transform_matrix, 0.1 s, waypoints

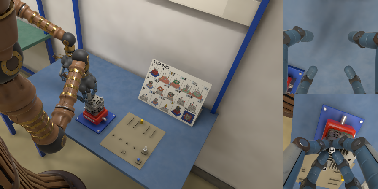R 437 99 187, 1 0 -100, 99 -12 1, 16, tips 0 -18 179, 20 -1 179, 0 18 179, -19 0 178. L 499 396 115, 0 0 -100, -1 100 0, 101, tips 0 60 179, 61 0 179, 0 -60 179, -60 0 179. Base. Camera 73 -745 1108, 49 52 -69, 78 -62 9
right matrix: 0.121 0.993 0.009 0.437 0.993 -0.121 -0.005 0.099 -0.004 0.010 -1.000 0.187; gripper: 0.016; thumb: 0.000 -0.018 0.179; index: 0.020 -0.001 0.179; middle: 0.000 0.018 0.179; ring: -0.019 0.000 0.178
left matrix: -1.000 -0.010 -0.003 0.499 -0.010 1.000 -0.001 0.396 0.003 -0.001 -1.000 0.115; gripper: 0.101; thumb: 0.000 0.060 0.179; index: 0.061 0.000 0.179; middle: 0.000 -0.060 0.179; ring: -0.060 0.000 0.179
base: 0.000 0.000 0.000

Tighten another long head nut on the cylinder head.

right matrix: 0.120 0.993 0.008 0.438 0.993 -0.120 0.003 0.101 0.004 0.008 -1.000 0.183; thumb: 0.000 -0.018 0.178; index: 0.019 -0.001 0.179; middle: 0.000 0.017 0.178; ring: -0.017 0.001 0.178
left matrix: -1.000 -0.006 -0.001 0.499 -0.006 1.000 0.003 0.396 0.001 0.003 -1.000 0.115; index: 0.062 0.000 0.179
